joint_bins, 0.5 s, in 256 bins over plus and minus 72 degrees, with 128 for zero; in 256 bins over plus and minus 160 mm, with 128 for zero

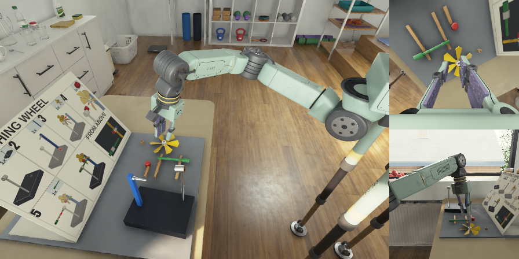R joints 16 102 -76 88 -89 100 -14, 745 266 925, 20 2 -98, 98 -6 20, 24. Torso joints 569. Base. Camera 402 677 1405, 36 -65 -67, -88 -47 -1

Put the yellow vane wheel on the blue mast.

125 125 119 108 138 129 114 51 128 128 128 128
